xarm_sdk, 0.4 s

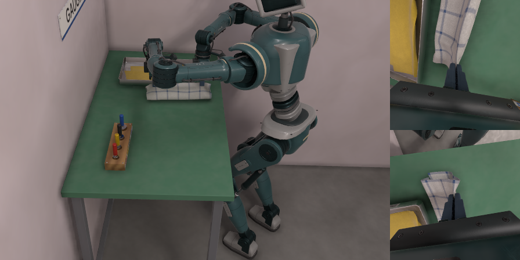R 306 132 92, -10 10 -99, -71 69 14, 3. L 455 282 92, 15 -15 -98, -68 70 -21, 2. Base. Camera -643 1420 1037, 48 -64 -60, -78 -63 5
right.set_servo_cartesian([305.5, 131.7, 91.9, 172.1, 0.0, -134.5])
right.set_gripper_position(20)
left.set_servo_cartesian([454.9, 282.3, 92.1, -167.7, -0.2, -135.7])
left.set_gripper_position(16)
base.move(0.0, 0.0, 0.0)

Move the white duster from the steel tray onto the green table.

right.set_servo_cartesian([269.1, 168.9, 42.4, 172.0, 0.1, -134.5])
right.set_gripper_position(44)
left.set_servo_cartesian([419.2, 319.5, 43.0, -167.7, -0.2, -135.7])
left.set_gripper_position(0)
